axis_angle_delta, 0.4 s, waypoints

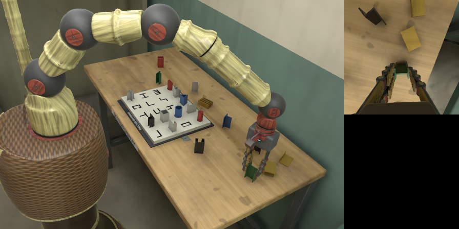R 664 -352 57, 0 0 -100, 42 -91 0, 35. Base. Camera 70 -939 876, 32 72 -61, 93 -37 4

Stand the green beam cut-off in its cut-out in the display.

position: -0.1 0.2 4.8; rotation: 0.96 -0.12 0.24 0.1; gripper: 0.0
base: 0.0 0.0 0.0
